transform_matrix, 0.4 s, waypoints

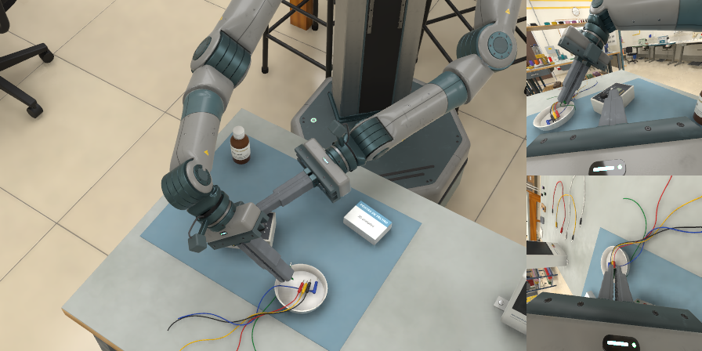R 801 -471 50, 40 56 -73, -35 -64 -68, 5. L 655 -480 58, 35 -92 -16, -93 -36 -1, 0. Camera 1449 -576 1254, -59 7 -81, 19 98 -5
right matrix: 0.846 -0.353 0.398 0.801 -0.530 -0.637 0.560 -0.471 0.056 -0.685 -0.726 0.050; gripper: 0.005
left matrix: 0.051 -0.935 0.352 0.655 -0.148 -0.355 -0.923 -0.480 0.988 -0.005 -0.157 0.058; gripper: 0.000

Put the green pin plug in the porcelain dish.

right matrix: 0.853 -0.410 0.324 0.806 -0.518 -0.744 0.422 -0.466 0.069 -0.527 -0.847 0.036; gripper: 0.000
left matrix: 0.072 -0.935 0.347 0.657 -0.198 -0.354 -0.914 -0.478 0.978 -0.003 -0.211 0.038
